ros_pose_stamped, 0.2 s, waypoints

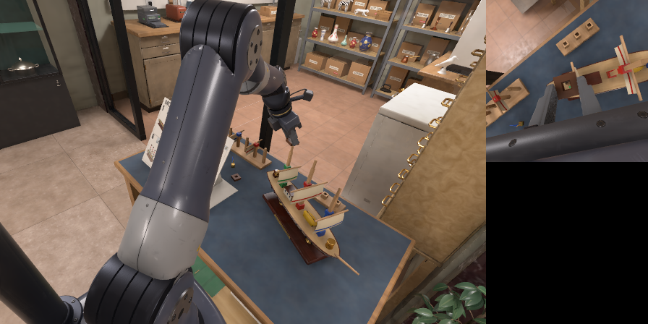R 653 162 1063, 45 -19 -88, -38 -93 1, 31. Base. Camera 20 -192 1506, 59 52 -62, 70 -71 8
pose: {position: {x: 0.6531, y: 0.1621, z: 1.0634}, orientation: {x: 0.950, y: -0.185, z: 0.245, w: 0.050}}
gripper: {position: 0.0308}
base: {forward: 0.0000, left: 0.0000, turn_left: 0.000}

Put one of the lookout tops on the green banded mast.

pose: {position: {x: 0.6573, y: 0.1615, z: 1.0575}, orientation: {x: 0.950, y: -0.184, z: 0.245, w: 0.053}}
gripper: {position: 0.0000}
